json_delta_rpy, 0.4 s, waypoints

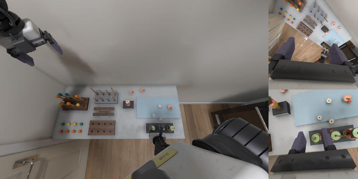R 133 -153 181, 58 -33 -74, -50 -87 0, 45. L 593 134 637, 0 0 -100, 0 -100 0, 94. Base. Head -30 69. Camera 208 -28 925, 31 -18 -93, -50 -86 0

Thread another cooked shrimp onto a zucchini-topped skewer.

{"right": {"position": {"x": 19.5, "y": -73.9, "z": 27.6}, "rotation": {"roll": -0.1, "pitch": -0.1, "yaw": -0.1}, "grip": 0.53}, "left": {"position": {"x": 0.0, "y": -0.2, "z": -0.1}}, "base": {"forward": -0.2, "left": 0.1, "turn_left": 0.0}}
